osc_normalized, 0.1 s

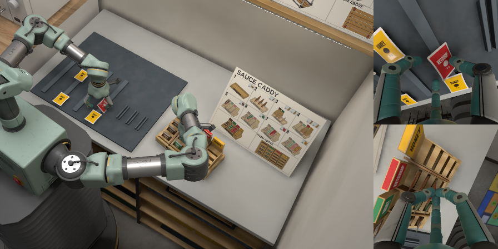R 492 -385 113, 3 -27 -96, -99 10 -5, 0, tips 0 -10 147, 6 4 146, -6 4 146. L 451 89 33, -1 7 -100, 7 -99 -7, 60, tips 0 39 147, 34 -19 147, -33 -19 147. Base. Camera -289 -754 1575, 48 26 -84, 58 -81 9

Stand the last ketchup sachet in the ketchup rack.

[-0.004, -0.020, -0.021, 0.085, -0.030, 0.000, 1.00, 0.000, 0.000, 0.000, 0.000, 0.000, 0.000, 0.000, 0.000, 0.000, 0.000, -0.016, 0.001, 0.014, 0.001, 0.000, 0.27, 0.000, 0.031, 0.000, -0.028, 0.014, 0.000, 0.004, 0.008, -0.006, 0.000, 0.000, 0.000]
